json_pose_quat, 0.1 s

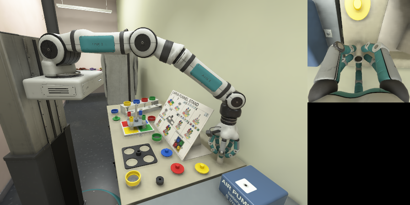R 758 -134 60, 0 0 -100, 56 83 0, 31, tips 0 -24 146, 22 -7 145, 13 18 146, -14 19 145, -22 -7 146. Base. Camera 406 -648 473, 7 94 -32, 100 -7 2
{"arm": {"position": [0.758, -0.134, 0.060], "rotation": [0.000, -0.295, -0.956, 0.000], "gripper": 0.031, "thumb": [0.000, -0.024, 0.146], "index": [0.022, -0.007, 0.145], "middle": [0.013, 0.018, 0.146], "ring": [-0.014, 0.019, 0.145], "little": [-0.022, -0.007, 0.146]}, "base": [0.000, 0.000, 0.000]}

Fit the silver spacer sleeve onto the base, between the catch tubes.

{"arm": {"position": [0.758, -0.134, 0.058], "rotation": [-0.001, -0.295, -0.956, 0.000], "thumb": [0.000, -0.022, 0.145], "index": [0.021, -0.007, 0.145], "middle": [0.013, 0.018, 0.145], "ring": [-0.013, 0.018, 0.145], "little": [-0.020, -0.006, 0.145]}}
